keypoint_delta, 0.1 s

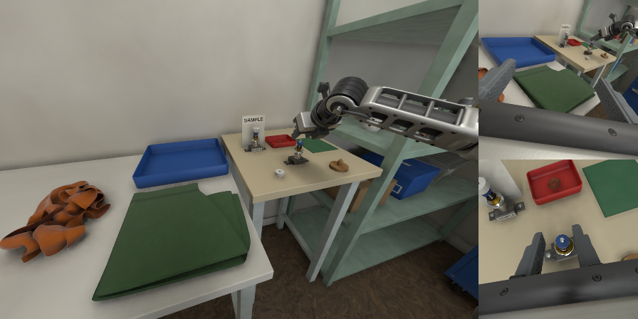R 209 191 509, -7 68 73, 99 -6 14, 38. L -330 116 50, 48 7 88, 88 -2 -48, 110. Base. Camera 299, 0 49 87, 100 0 0

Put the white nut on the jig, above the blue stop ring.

R482476499503539455504516487 L500500500 B500500500
